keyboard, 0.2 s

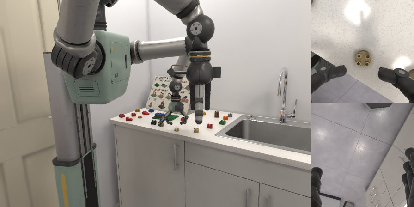R 126 175 660, 0 100 0, 21 0 98, 126, tips 0 -75 145, 23 74 147, 0 74 147, -23 74 147. L 113 430 1325, 1 100 0, 100 -1 -5, 44, tips 0 32 129, 23 -103 129, 0 -30 130, -23 -103 129. Base. Camera 468, -1 22 98, 100 3 0

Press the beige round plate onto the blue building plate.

L> f18 x8 thumb 0 -7 0 middle 0 4 0
